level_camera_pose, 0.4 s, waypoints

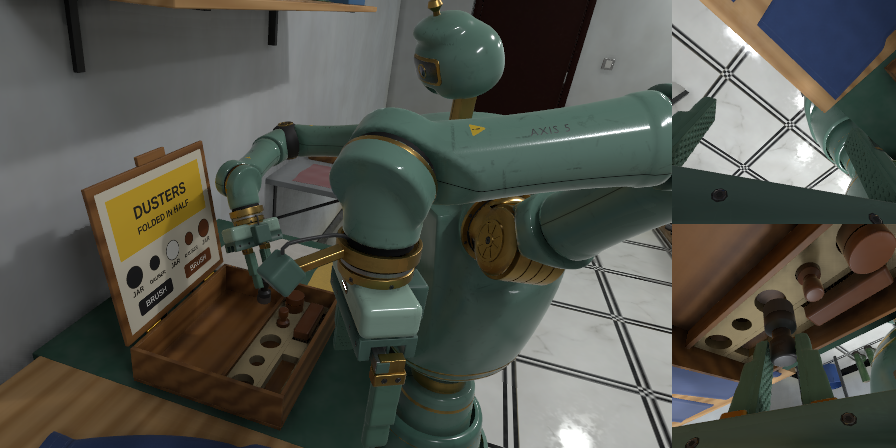R -94 537 832, 33 87 -37, 75 0 67, 20. L 53 322 342, 0 100 0, -20 0 98, 110. Base. Camera 688, 4 43 90, 100 -10 0
R476634458533587463575500567020 L513581335500600500480500598110 B500500500

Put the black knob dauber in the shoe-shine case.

R477638435533587463575500567000
